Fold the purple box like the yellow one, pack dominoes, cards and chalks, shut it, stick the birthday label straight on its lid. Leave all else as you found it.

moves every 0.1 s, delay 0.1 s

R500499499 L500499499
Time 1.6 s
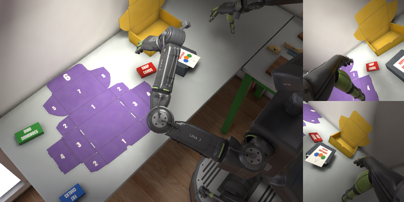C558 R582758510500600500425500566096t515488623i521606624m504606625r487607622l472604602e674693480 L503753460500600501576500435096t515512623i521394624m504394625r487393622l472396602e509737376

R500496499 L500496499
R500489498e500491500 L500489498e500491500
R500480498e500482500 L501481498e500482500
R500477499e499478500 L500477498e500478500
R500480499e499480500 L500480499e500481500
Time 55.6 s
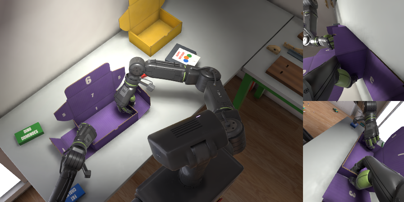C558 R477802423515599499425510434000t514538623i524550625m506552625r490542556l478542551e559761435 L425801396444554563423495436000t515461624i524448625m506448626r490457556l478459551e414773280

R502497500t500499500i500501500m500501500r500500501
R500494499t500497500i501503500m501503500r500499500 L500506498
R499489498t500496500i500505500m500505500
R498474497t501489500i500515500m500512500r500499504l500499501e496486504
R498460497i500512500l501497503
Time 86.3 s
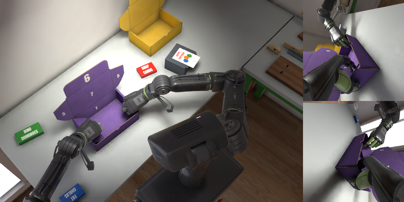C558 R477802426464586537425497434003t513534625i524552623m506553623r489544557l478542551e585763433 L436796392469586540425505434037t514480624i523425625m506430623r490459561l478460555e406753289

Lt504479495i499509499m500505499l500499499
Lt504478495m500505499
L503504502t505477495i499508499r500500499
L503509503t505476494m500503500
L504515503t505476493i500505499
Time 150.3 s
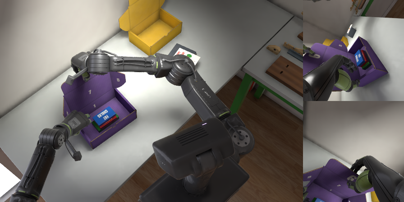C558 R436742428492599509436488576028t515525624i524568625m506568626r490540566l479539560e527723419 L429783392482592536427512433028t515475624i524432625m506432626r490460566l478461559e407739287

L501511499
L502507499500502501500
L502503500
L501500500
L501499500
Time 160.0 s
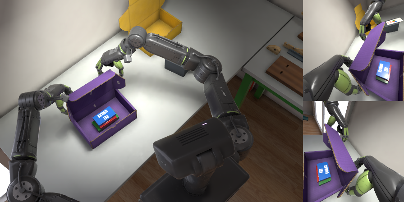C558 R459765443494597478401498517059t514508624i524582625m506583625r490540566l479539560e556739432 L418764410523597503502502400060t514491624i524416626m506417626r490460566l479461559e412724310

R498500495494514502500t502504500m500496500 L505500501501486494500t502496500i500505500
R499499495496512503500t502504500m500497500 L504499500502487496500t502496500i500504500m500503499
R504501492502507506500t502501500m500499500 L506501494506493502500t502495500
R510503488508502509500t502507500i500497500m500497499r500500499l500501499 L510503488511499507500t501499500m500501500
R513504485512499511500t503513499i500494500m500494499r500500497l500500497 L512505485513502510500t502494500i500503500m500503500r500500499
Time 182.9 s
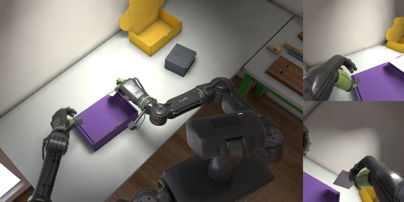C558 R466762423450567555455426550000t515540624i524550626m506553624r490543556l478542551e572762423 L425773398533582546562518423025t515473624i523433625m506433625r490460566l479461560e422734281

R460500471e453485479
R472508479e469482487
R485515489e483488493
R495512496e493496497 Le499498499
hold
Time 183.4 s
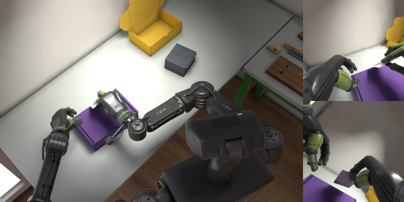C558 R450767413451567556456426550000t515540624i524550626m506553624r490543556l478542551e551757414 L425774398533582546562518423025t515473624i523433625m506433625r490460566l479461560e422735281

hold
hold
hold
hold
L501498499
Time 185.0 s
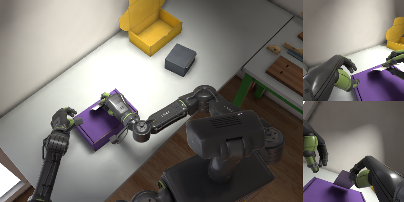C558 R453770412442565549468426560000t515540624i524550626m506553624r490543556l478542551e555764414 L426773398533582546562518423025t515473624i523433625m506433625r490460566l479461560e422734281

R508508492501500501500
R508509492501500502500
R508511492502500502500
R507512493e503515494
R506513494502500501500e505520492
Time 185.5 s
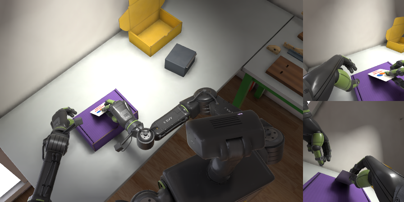C558 R456775408439562550470424558000t515540624i524550626m506553624r490543556l478542551e557767413 L425773398533582546562518423025t515473624i523433625m506433625r490460566l479461560e422734281

R506513495e505517493
R505513495501500501500e504514493
R504512496e503513493
R504512497e503514492
R503511498e504513493
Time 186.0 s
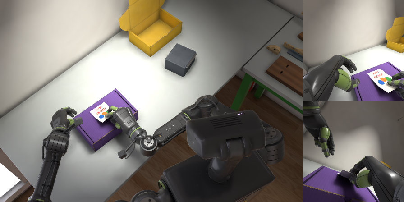C558 R458783405439560551471422556000t515540624i524550626m506553624r490543556l478542551e559776409 L425773398533582546562518423025t515473624i523433625m506433625r490460566l479461560e422734281

R502506499t501507498m500496498
R502501499
hold
hold
L512502511
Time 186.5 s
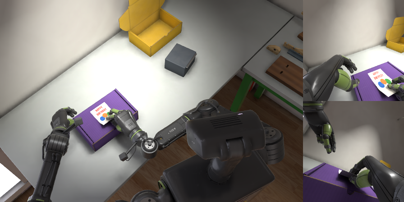C558 R459786404439560552471422556000t515540624i524550626m506553624r490543556l478542551e561780408 L425773398533582546562518423025t515473624i523433625m506433625r490460566l479461560e422734281

L523506522
L528508527
L528509526
L528510525
L526513523
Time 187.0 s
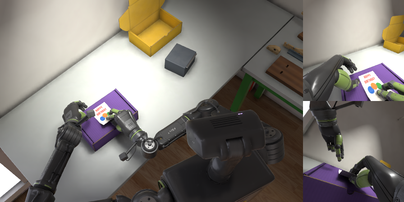C558 R459786404439560551471422556000t515540624i524550626m506553624r490543556l478542551e561780408 L436777408534583545561517423025t515473624i523433625m506433625r490460566l479461560e419733294

L522518518
L517520511501499500500e499508519
L510518505e501506511
L504513501
L501510499
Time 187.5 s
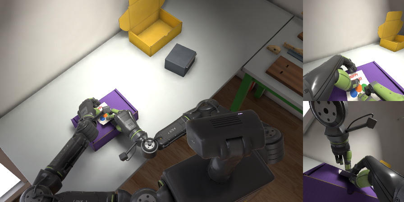C558 R459786404439560551471422556000t515540624i524550626m506553624r490543556l478542551e561780408 L446786417533582546562518424024t516472624i523433625m506433625r490460566l479461560e419736306

L501509499t498503501
L501509499t497505501
Lt496506501
Lt495507501m500499501
Lt495508501
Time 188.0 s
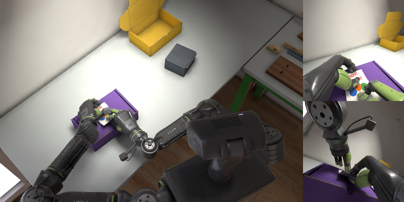C558 R459786404439560552471422556000t515540624i524550626m506553624r490543556l478542551e561780408 L446787417533582547562519424021t518469624i523433625m506433625r490460566l479461560e419737306

Rt502510496m499494497r500500501 Lt494508501
R500499501t503518493i497492497m499491495r500499501l500499501 Lt493509501
R500498501t502517493l500500501 Lt493510502m499499502
R500497502t501505498i499497499m500497498r500500499l500501500 Lt492510502
R500496503t500498500i501502500m500502500r500501499l500501499 Lt492511502m499498502
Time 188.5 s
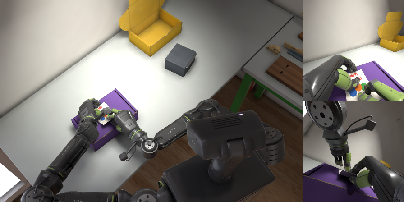C558 R459786404439560552471422556000t515541624i524550626m506553624r490542557l478541552e561780408 L446787417533582547562519424022t518470624i523433625m506434625r490460566l479461560e419737306

R500496503499501499500t500496500i501506501m500504500 Lt492511501
R500496502498501498500t500498500i500502500m500501500 Lt491512501
R501496501497500498500t499497500i500502500m500503500 Lt491513501m500497502
R502497500497500498500t499493501i500508500m500507501r500499501l500499501
R503497498495500495500t499486500i500516500m500511501r500500503l501498505 Lt490514501
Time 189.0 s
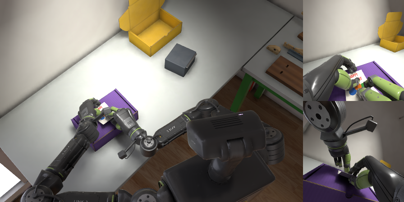C558 R458784405440563550470425558003t516537624i524553626m506555624r490543556l478542551e560779408 L446787417533581548562519424022t517470624i523433625m506434625r490460566l479461560e419737306

R505497496492500493500t499491500i500508500m500505501r500498506l501499504 Lm501496502
R507496493491499492500t499488499i499507500m500506501r500499503l501497504e497495502 Lt490514500m501495501
R507496491491499492500t500490499r500497504l500499504e495489505 Lt489511500m500499499
R506496491491499493500r500498504l501499503e493484506 Lt488508500m500502499
R507497494492500493500t501502501e494481508 Lt487507500
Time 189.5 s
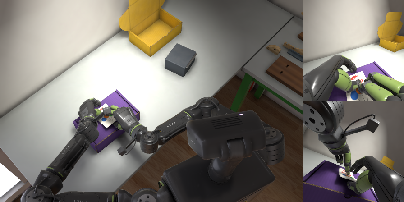C558 R461784402448575541461437567031t514521624i524567626m506567625r490541561l478539557e559776409 L446787417534581547562518424031t518477624i523433625m507431626r490460566l479461560e419736306

R516494491t501506501l500500501e499483510 Lt486506500
R525487489498500498500r500501501l500500501e504489509 L499509499t486505500
R527476496i500500499r500501501e507490510 L499502499t485504500
R523468504e508487511 L501495498t485506499i500499500m500499499
R514477505 L508492489499500501500t486505499
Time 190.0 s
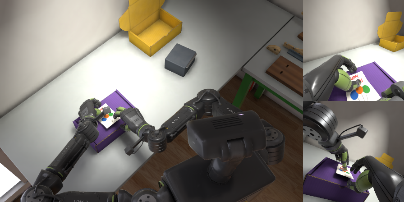C558 R472776398453581535457445572028t515524624i523568625m506568625r490540565l479539559e561767416 L447786417534582546562517424030t514477625i523433625m507433626r490460566l479461560e419736306

L516492479m500499500
R502498499 L519496476t499500500
L519501479500500500500t509495500
L512509488t511494500
L505513497t509496500
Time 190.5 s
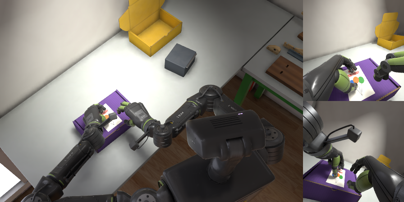C558 R474772399454582535457445572028t515525624i523568625m506568625r490540565l479539559e561766416 L453785408534582546562517424033t506479624i523432625m507432625r490460566l479461560e419736300

L501510500t504498500
L501509500
hold
hold
Lt496503501m499500500
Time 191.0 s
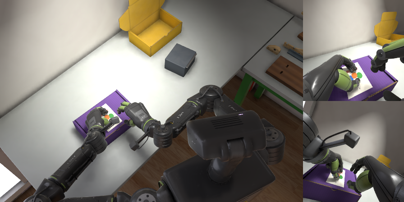C558 R474772399454582535457445572028t515525624i523568625m506568625r490540565l479539559e561766416 L454788407534582546562518424026t518472624i523432625m507432625r490460566l479461560e419738300

Lt495504501
R500500501
R500500502 Lt494505501m499500501
Lt494506501
Lt493506501
L500508500t493507501
hold
R505494505t500492500i500509500m500509500 L500505500t492507501
R515484514 L500499500t492508501m500499501
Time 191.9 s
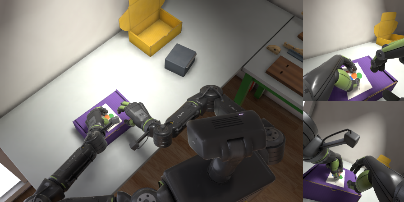C558 R474772399454582535457445572028t515525624i523568625m506568625r490540565l479539559e561766416 L455787407534582546562518423026t517473624i523432625m506432625r490460566l479461560e419738300

R522476521 L501488500
R525474522e523486516 L501472500t492507501
R523476518 L497464493t500509500i500491500m500491500
R518481514 L491466481t505505499
R511488508 L486471474t505502499m500494499
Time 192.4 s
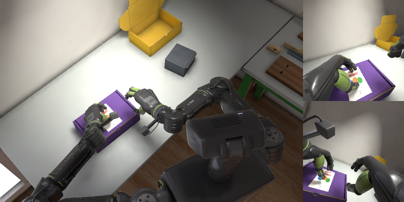C558 R484761409454582534457445572045t515517624i523577625m506577626r490540565l479539559e571761423 L454778406534582546562517424038t509482625i523430625m506429626r490460566l479461560e419735297

L484473472
L484474472t501499500
R501499500 L485473472
L488476475t501500500
L491481481
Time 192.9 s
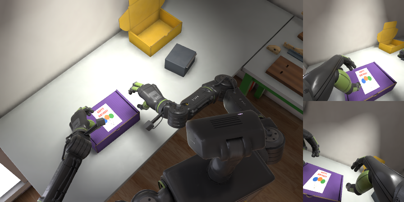C558 R486758411454582534457445572045t515517624i523577625m506577626r490540565l479539559e574760424 L445764391534582546562517424046t514484624i523423625m506423625r490460566l479461560e423734277

L494488489
L498495496
L500498499499500500500
hold
hold
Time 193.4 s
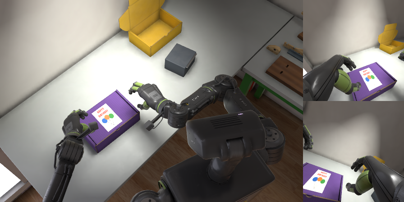C558 R487758411454582534457445572045t515517624i523577625m506577626r490540565l479539559e574760424 L442758385534582546562517424046t515484624i523423625m506423625r490460566l479461560e425735271

hold
hold
hold
hold
hold
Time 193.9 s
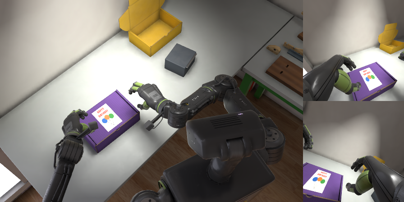C558 R486758411454582534457445572045t515517624i523577625m506577626r490540565l479539559e574760424 L442758385534582545562517424046t515484624i523423625m506423625r490460566l479461560e425735271

hold
hold
hold
hold
hold
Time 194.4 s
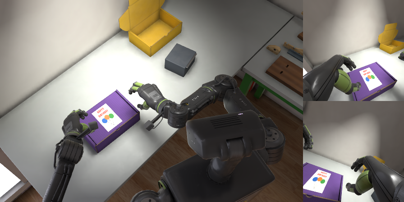C558 R486758411454582534457445572045t515517624i523577625m506577626r490540565l479539559e574760424 L442758385534582545562517424046t515484624i523423625m506423625r490460566l479461560e425735271

done
